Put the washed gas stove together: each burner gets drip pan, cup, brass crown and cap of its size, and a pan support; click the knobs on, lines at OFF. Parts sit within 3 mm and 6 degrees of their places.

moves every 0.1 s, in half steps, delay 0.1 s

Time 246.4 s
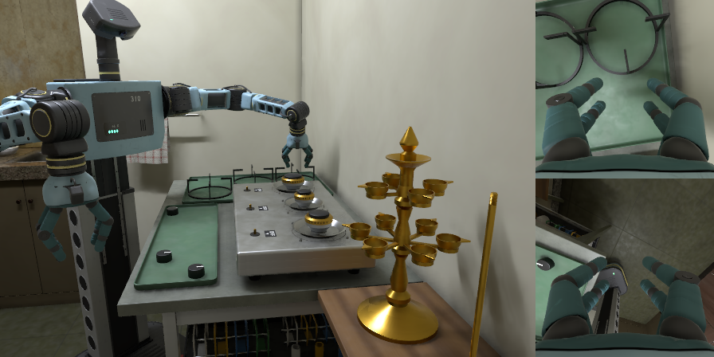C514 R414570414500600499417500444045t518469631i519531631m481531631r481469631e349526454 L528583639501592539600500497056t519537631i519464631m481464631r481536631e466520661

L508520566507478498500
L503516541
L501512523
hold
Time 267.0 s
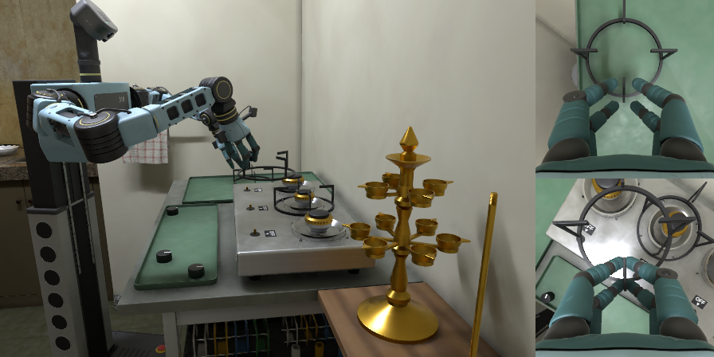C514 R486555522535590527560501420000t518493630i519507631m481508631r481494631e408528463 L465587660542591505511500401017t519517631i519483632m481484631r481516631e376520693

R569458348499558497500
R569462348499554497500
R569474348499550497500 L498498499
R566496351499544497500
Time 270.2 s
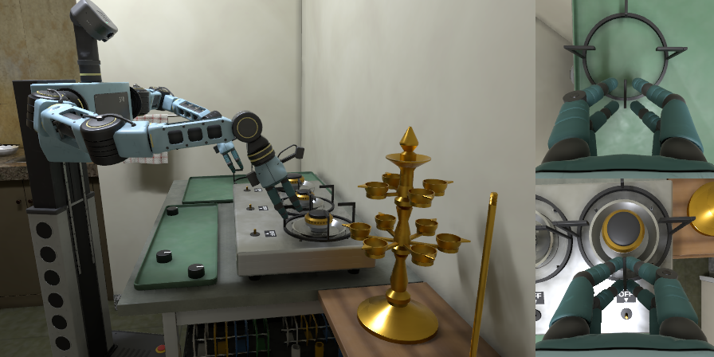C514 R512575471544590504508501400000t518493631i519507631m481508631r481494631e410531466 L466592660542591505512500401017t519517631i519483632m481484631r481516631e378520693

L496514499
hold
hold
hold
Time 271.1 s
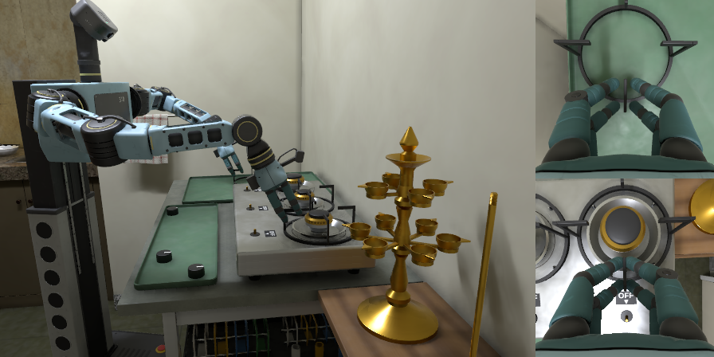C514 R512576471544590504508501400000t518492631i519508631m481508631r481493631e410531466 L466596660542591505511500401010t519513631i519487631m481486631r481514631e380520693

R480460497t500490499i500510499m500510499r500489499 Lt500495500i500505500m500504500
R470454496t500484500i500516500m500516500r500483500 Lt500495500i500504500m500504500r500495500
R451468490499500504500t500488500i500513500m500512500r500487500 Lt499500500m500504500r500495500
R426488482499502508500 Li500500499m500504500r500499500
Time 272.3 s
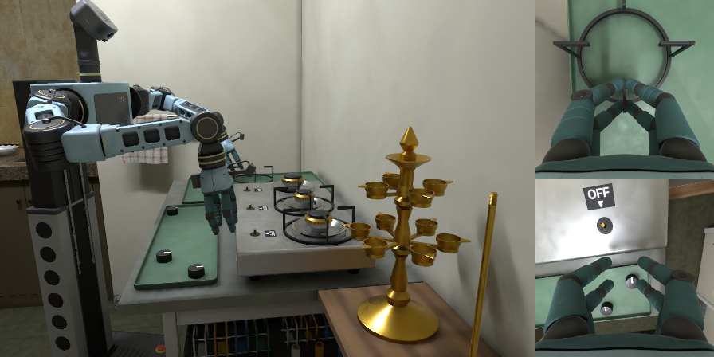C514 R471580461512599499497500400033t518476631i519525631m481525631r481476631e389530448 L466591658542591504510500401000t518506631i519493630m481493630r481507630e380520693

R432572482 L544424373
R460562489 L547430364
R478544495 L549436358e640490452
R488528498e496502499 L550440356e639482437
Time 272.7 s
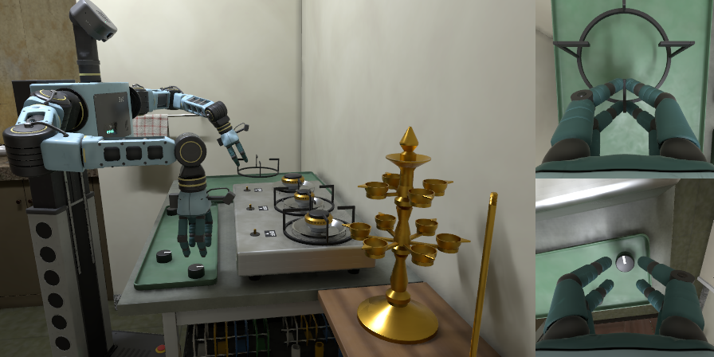C514 R458591457501600500494500400033t518476631i519525631m481525631r481476631e382532445 L473580641542591505510500401000t518506631i519493630m481493630r481507630e395520691

R494514500e499506502 L550440356499500496500
L550440356
L550440356
L549440354
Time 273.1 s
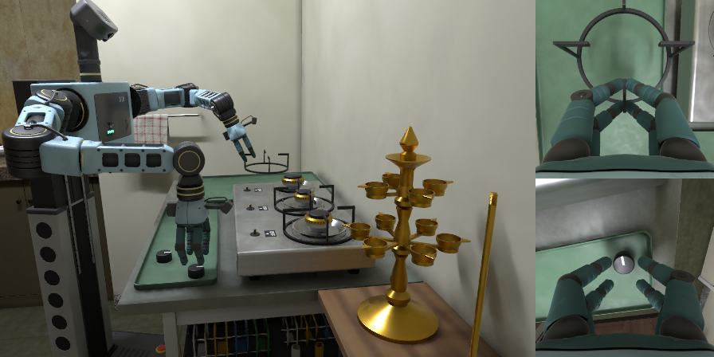C514 R457595457501600500494500400033t518476631i519525631m481525631r481476631e381533445 L482571619542591505510500401000t518506631i519493630m481493630r481507630e416517680

L549440354
L549440354
L549444354499502496500
L549452354
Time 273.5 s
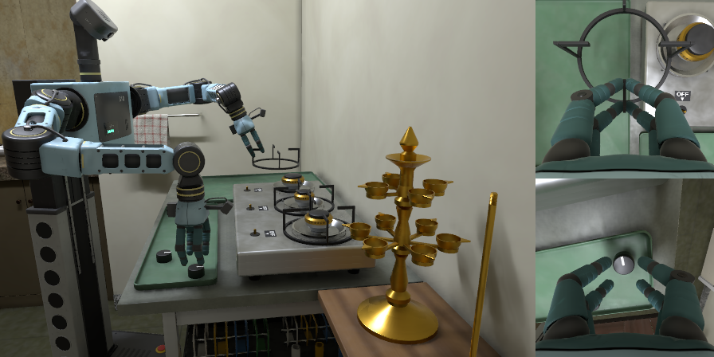C514 R457595457501600500494500400033t518476631i519525631m481525631r481476631e381533445 L490562596542591505510501401000t518506631i519493630m481493630r481507630e433513663

L548478356
L547508364499500496500
L538544392
L526566429
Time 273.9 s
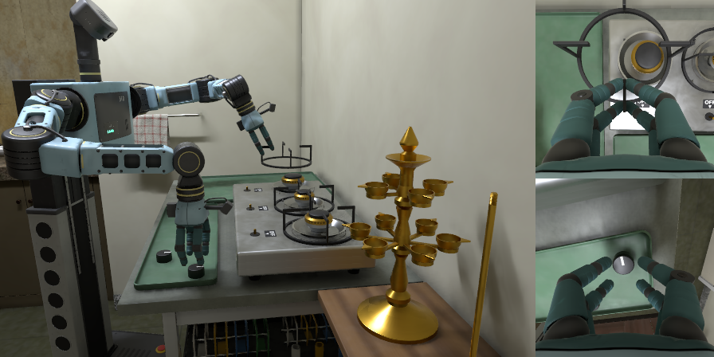C514 R457595457501600500494500400033t518476631i519525631m481525631r481476631e381533445 L499558574543590505510501401000t518506631i519493630m481493630r481507630e443511641

L513570462
L504562487
L501544498
L499528502
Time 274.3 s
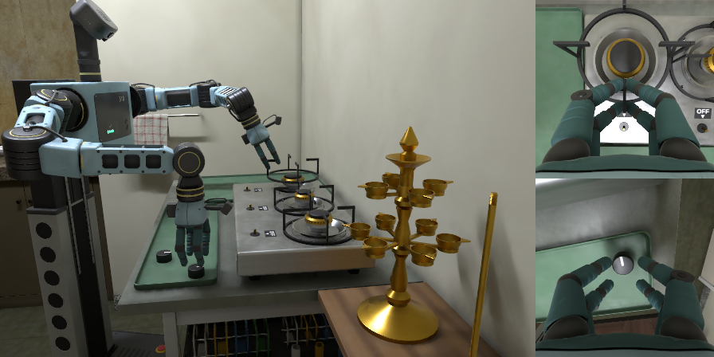C514 R457596457501600500494500400033t518476631i519525631m481525631r481476631e381533445 L502568564543590505510501401000t518506631i519493630m481493630r481507630e445515630

hold
hold
hold
Lt501481489i499529482m499528482r499472482
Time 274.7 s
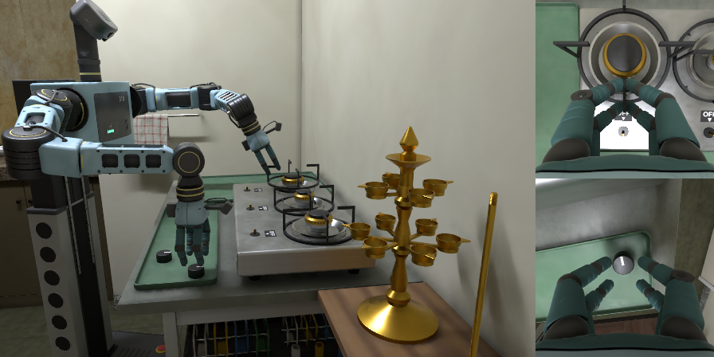C514 R457595457501600500494500400033t518476631i519525631m481525631r481476631e381533445 L502571564544590505510500401000t518506631i519493630m481493630r481507630e445517630

hold
L497498503
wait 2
L497498503
R499498504 L498498506
hold
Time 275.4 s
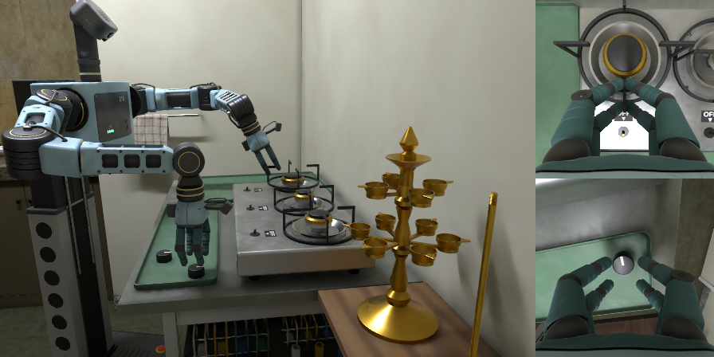C514 R457595457501600500494500400033t518476631i519525631m481525631r481476631e381533445 L502571564544590505510500401000t519506631i519493631m481493630r481507630e445517630

hold
hold
hold
R497514503 L497508503499502497500
R496528505499502502500 L495516503
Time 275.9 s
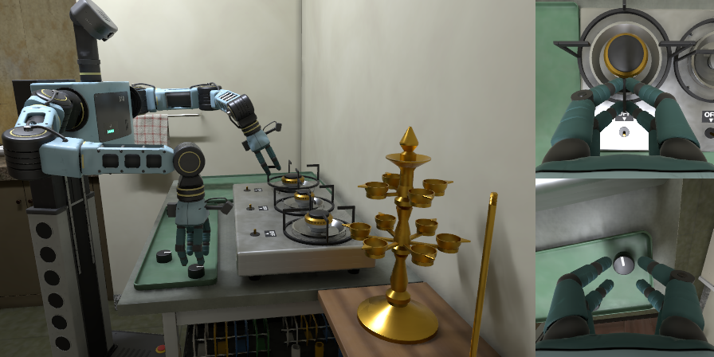C514 R457595457501600500494500400033t518476631i519525631m481525631r481476631e381533445 L502572564544590505510500401000t519506631i519493631m481493630r481507630e445517631

R496538505 L496524505499504497500
R496538505 L497524503
R497530503 L499518504
R499520504 L497512503
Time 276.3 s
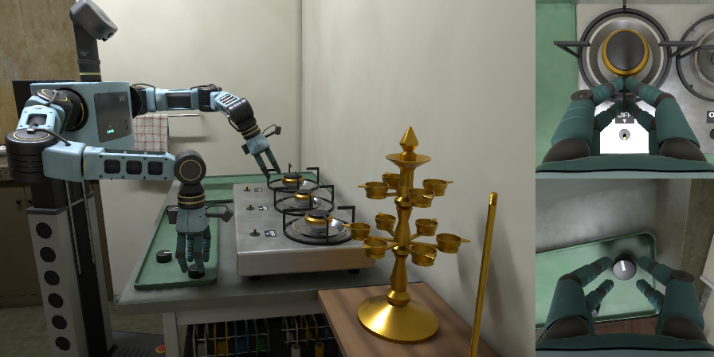C514 R457601457500600500494500400033t518476631i519525631m481525631r481476631e381535446 L502575564545589504509500400000t519506631i519493631m481493630r481507630e445518632

L497506503
R497504501
hold
hold
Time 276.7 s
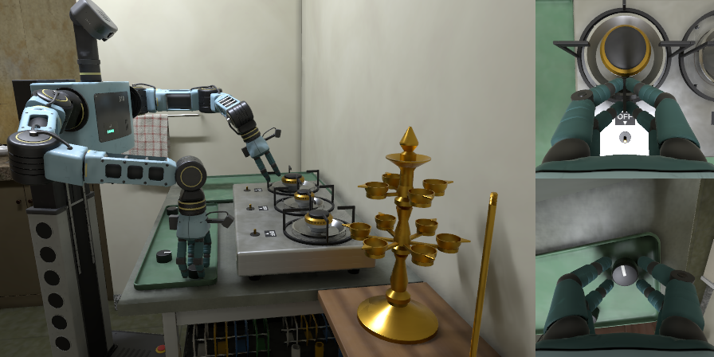C514 R457603458500600500494500400033t518476631i519525631m481525631r481476631e382536446 L502577564545589503508500400000t519506631i519493631m481493630r481507630e445519632

hold
R499498504500502500500t500505500i500495500m500495500r500505500 L499498502500500500500t500485492i499523487m499522487r499478487
R499498504500504500500 L497494501t500495498i500508497m500508497r500492497
Rt500505500i500495500r500505500 L493484502t500501500i500499500m500499500r500501500
Rt500505500i500495500m500495500r500505500 L487474502t500503500i500497500m500497500r500503500
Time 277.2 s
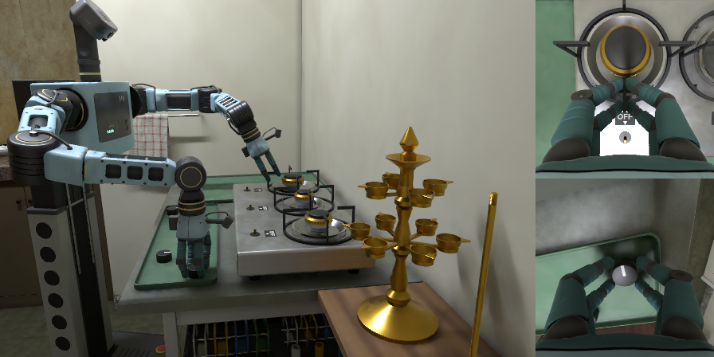C514 R457603458500600500493500400026t518479631i519522631m481522631r481479631e382536446 L502577564544590504508500400000t519507631i519492631m481493630r481507631e445519631

Rt500505500i500495500m500496500r500505500 L478462501t500505499i500495499m500495499r500505499
R497496501t500505500i500495500m500495500r500505500 L470454503t500514499i500486499m500486499r500514499
R497490501t500504499i500493498m500493498r500507498 L451466503499500502500t500513500i500488500m500488500r500512500
R497480501t500513494i500479490m500479491r500521490 L428486501501500504500t500508501
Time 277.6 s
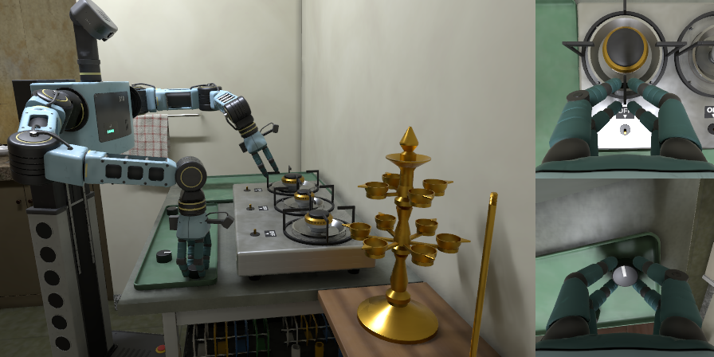C514 R457603458500600500492500400019t518483631i519518632m481519631r481483632e382536446 L500572564545589503508500400011t519514630i519486631m481486630r481514630e444517633

R501458503t500521489i500467481m500467482r500533481 L396512501501500511500m500497501
R504436506t500523488i500466479m500465479r500535479 L370530503499498516500i500499500
R518408510t499520489r500533479e506488502 L351542503498498525500e497512520
R535390516m500468480e537478510 L344548505499498529500
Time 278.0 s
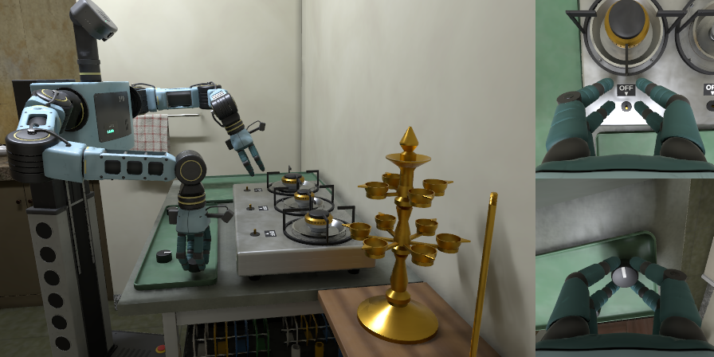C514 R457599458500600500492500400010t520487629i519514630m481515630r481486630e382534446 L486572564541591503508500400028t519522631i519478631m481478631r481522631e444517636

R561392525i500469481e568476525 L341548504498498533500
R589406532 L341550504499498535500
R609432538498502499500 L341550504498498537500
R621456542 L341550504498498537500
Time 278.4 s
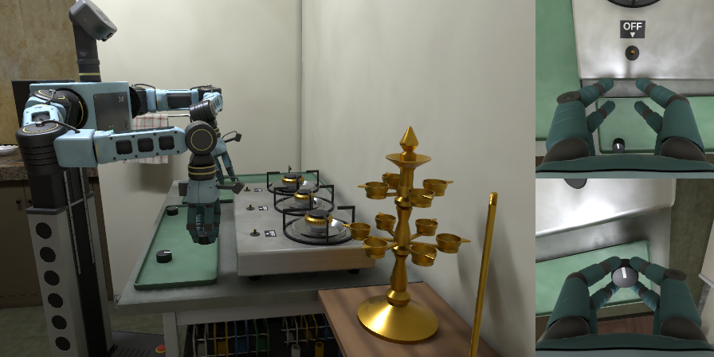C514 R465583460500600500492500400010t520488629i519514630m481515630r481486630e389531448 L462579564527596502509499400028t519522631i519478631m481478631r481522631e443520639

R615474542 L341550504497498535500
R599486537 L343550505496498530500
R575494529 L358546503498498527500
R554500522 L377540503497500520500
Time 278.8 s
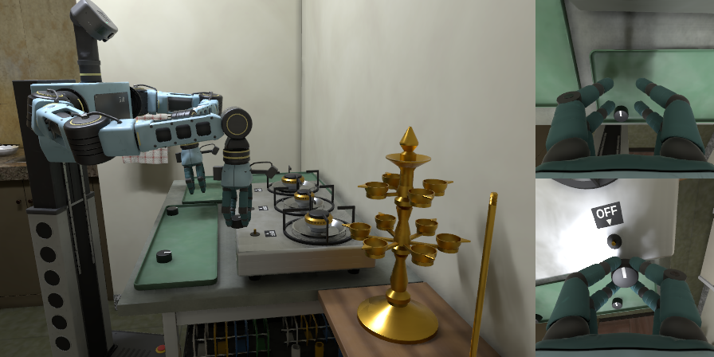C514 R483577466499600500491500400010t520488629i519514630m481515630r481486630e407529461 L438587564510600501510500401028t519522631i519478631m481478631r481522631e443526639

R532504513 L405534502499500515500
R516508508 L430528502499500508500
L458520501
L477516501
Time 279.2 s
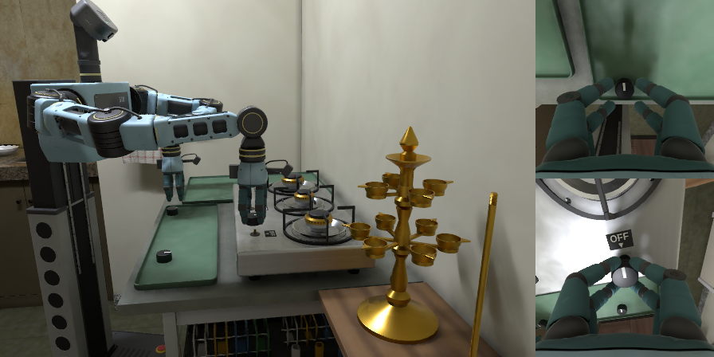C514 R490578469500600500491500400010t520488629i519514630m481515630r481486630e413527469 L421593564501600500511500401028t519522631i519478631m481478631r481522631e443531636

hold
hold
hold
hold
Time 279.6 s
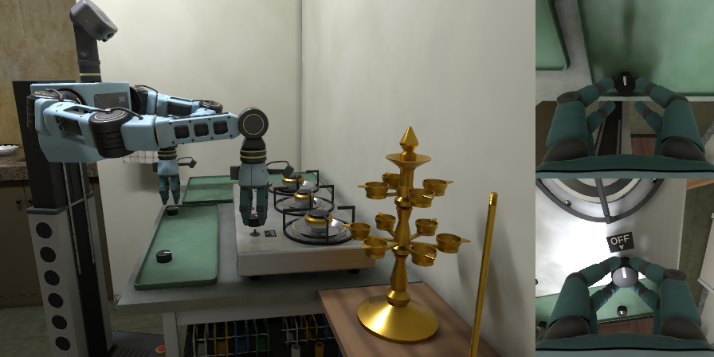C514 R491578469500600500491500400010t520488629i519514630m481515630r481486630e414527469 L418595564500600500511500401028t519522631i519478631m481478631r481522631e443533636

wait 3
L499500502
hold
hold
R496510501500496500500 L500516500
R496522501502492501500 L498532499
R496530501502492501500 L498540499
R497530503t498518491 L497540501e497512497
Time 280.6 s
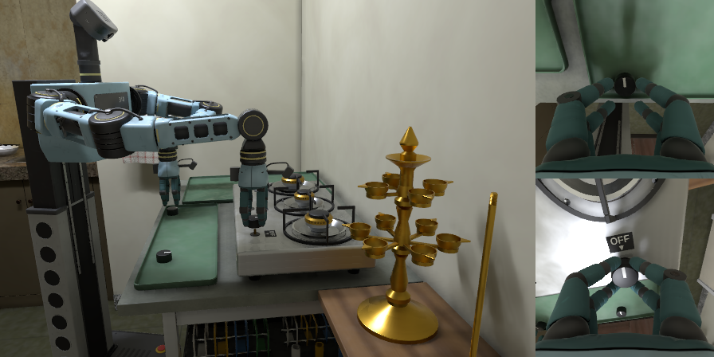C514 R491579469500600500492500400010t520488629i519514630m481515630r481486630e414528469 L418597563501600500511500401028t519522631i519478631m481478631r481522631e442534635

R497522503500496500500 L499532502
R497514503 L499522504
R497508503 L497512501500498500500
L497506501
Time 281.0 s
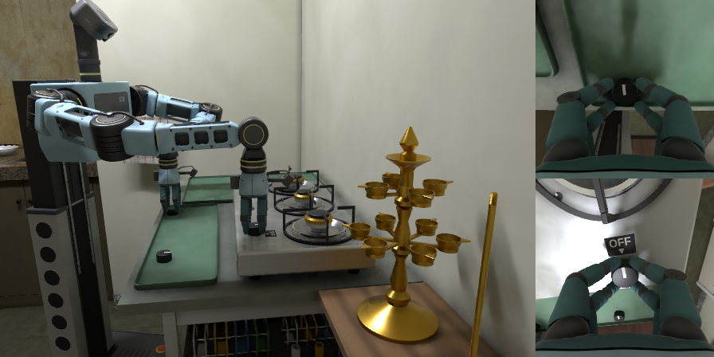C514 R491584469500600500495500400010t520488629i519514630m481515630r481486630e414529470 L418602563500600500511500401028t519522631i519478631m481478631r481522631e442536635

hold
R497502501
hold
hold
R497506501500502500500
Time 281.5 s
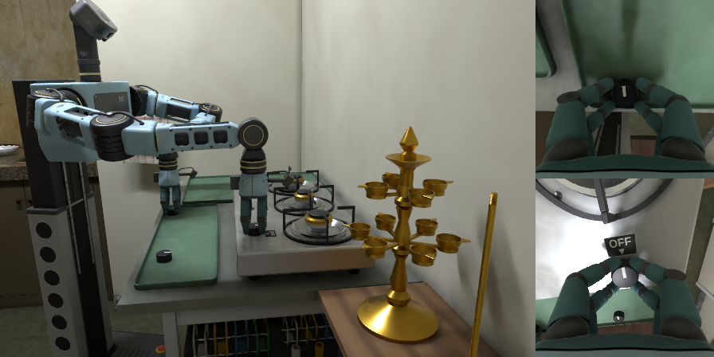C514 R491584469500600500495500400010t520488629i519514630m481515630r481487630e414529470 L418603563500600500512500401028t519522631i519478631m481478631r481522631e442536635

R497510501
R497516501
R497522501
R497524501
R497526501
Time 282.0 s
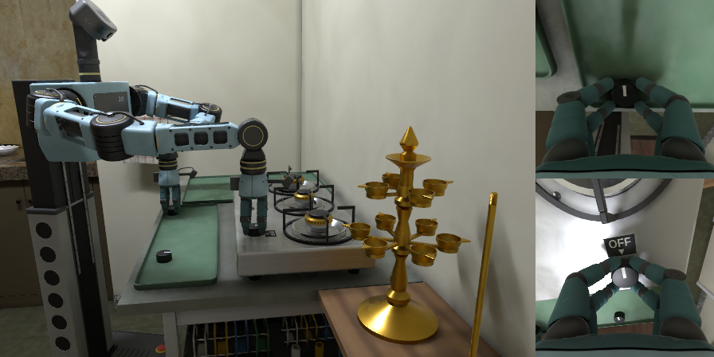C514 R491584469500600500495500400009t520488629i519514629m481515630r481487630e414529470 L418603564500600500512500401028t519522631i519478631m481478631r481522631e442536635

hold
R497522501 Lm500499500
R497514501
R497506501 Lr500500501
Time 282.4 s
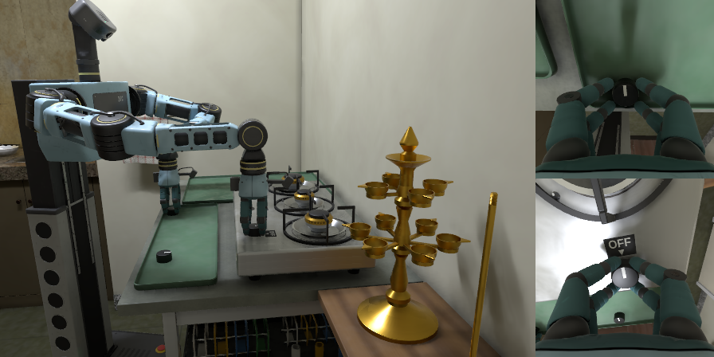C514 R491585469500600500494500400009t520488629i519514629m481514629r481487629e414530471 L418603564500600500512500401028t519522631i519478631m481479631r481522631e442536635

R497498501
R497492501
hold
R497492503
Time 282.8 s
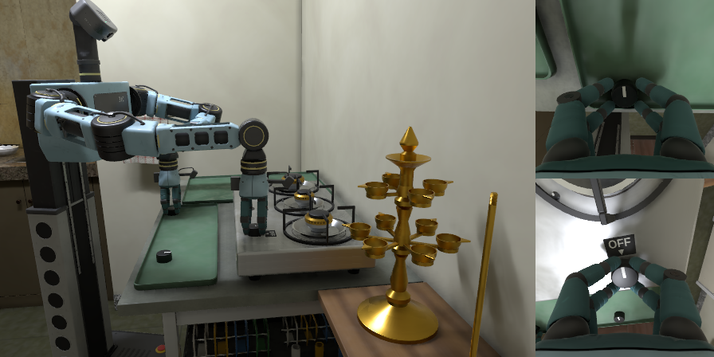C514 R491584469499600500495500400010t520488629i519514629m481514629r481487629e414529470 L418603563500600500512500401028t519522631i519478631m481478631r481522632e442536635

hold
hold
hold
R497494503t499510496i500483493m500483493r500517492 Lr500500499
Rt500501500i500500499m500501500r500501500
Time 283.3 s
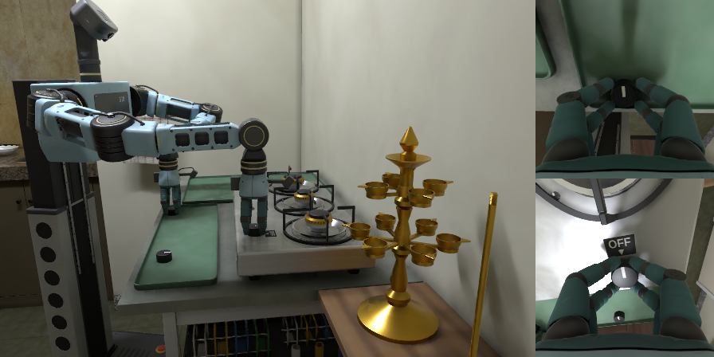C514 R491584469499600500495500400010t520488629i519514629m481514629r481487630e414529470 L418603563500600500512500401028t519522631i519478631m481478631r481522632e442536635

R497482503t500498500i500502500m500502500r500498500
R495466503t500496500i500503500m500503500r500497500
R484446503t499493500i500506500m500505500r500493500
R464436507500502500500t499492501i500507501m500507501r500492500
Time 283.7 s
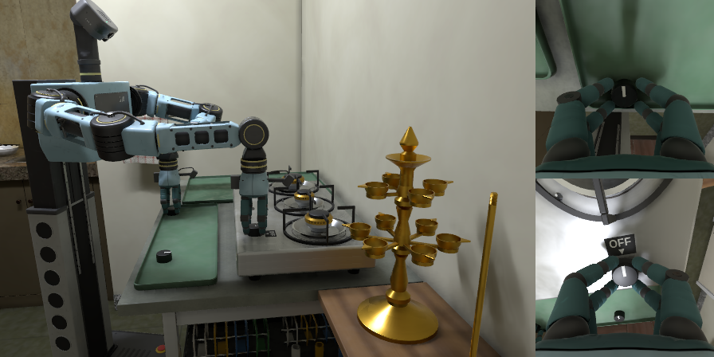C514 R491583469500600500495500400017t520485630i519518630m481518630r481483631e414529470 L418603563500600500512500401028t519522631i519478631m481478631r481522631e442536635

R429456512500512500500m500505501r500494500
R393482517500522500500t499496501
R367514519500534500500r500499500
R354534521501542503500
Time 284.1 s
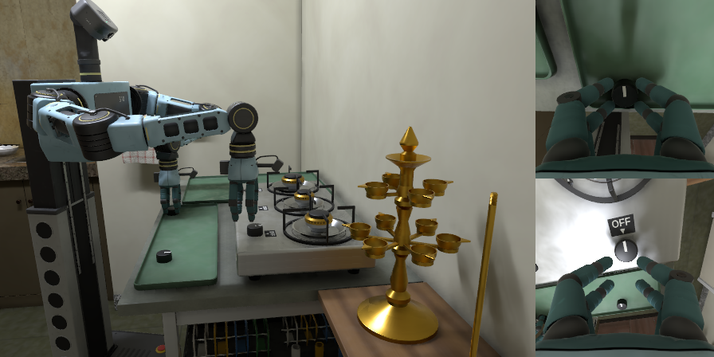C514 R483575470501600500490500400031t519477631i519524631m481524631r481476631e406528461 L418603563500600500512500401028t519522631i519478631m481478631r481522631e442536635

R351548522501546503500
R351554524501548503500
R353558525501548503500
R357560524501546503500
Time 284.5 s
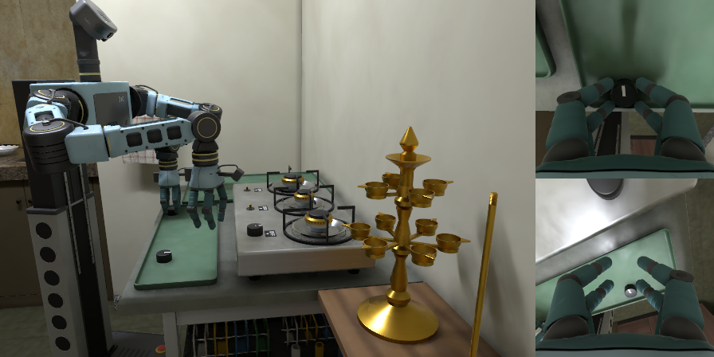C514 R461581473502600500468500405032t518476631i519524631m481524631r481476631e388531448 L418603563500600500512500401028t519522631i519478631m481478631r481522631e442536635

R370556522503536505500
R391548518503528505500
R415538516
R439532511
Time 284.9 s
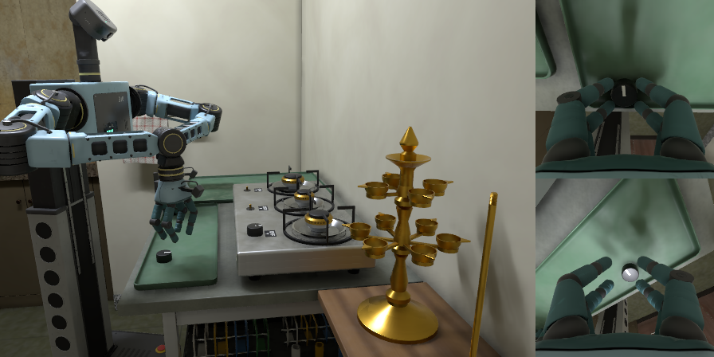C514 R441590476501600500449500414032t518476631i519524631m481524631r481476631e372530442 L418603563500600500512500401028t519522631i519478631m481478631r481522631e442536635

R461522508
R479516506500502500500
R491510503
R495504503500500500500
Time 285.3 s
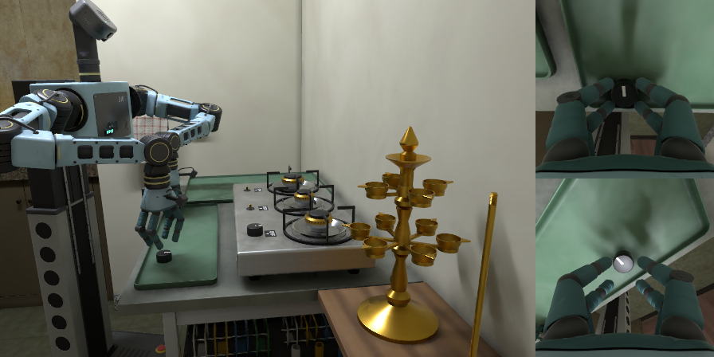C514 R433594477500600500445500416032t518476631i519524631m481524631r481476631e366529441 L418603563500600500512500401028t519522631i519478631m481478631r481522631e442536635

hold
hold
hold
R501516504
R502532507498502499500
